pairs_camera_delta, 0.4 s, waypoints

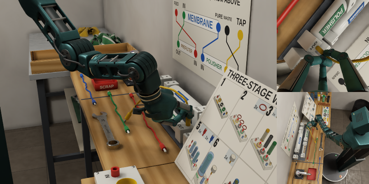R 144 73 1100, 71 32 63, 40 -92 1, 8, tips 0 18 127, 9 5 151, -7 4 151. Base. Camera 538, -3 -94 -34

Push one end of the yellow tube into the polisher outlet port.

position x=+0 y=-3 z=-2 rotation rx=+0.0 ry=+0.2 rz=-0.4 grip=+15 thumb thumb_x=+0 thumb_y=-1 thumb_z=+2 index index_x=+11 index_y=+6 index_z=-1 middle middle_x=-11 middle_y=+6 middle_z=-1 | base forward=+0 left=+0 turn_left=+0.1
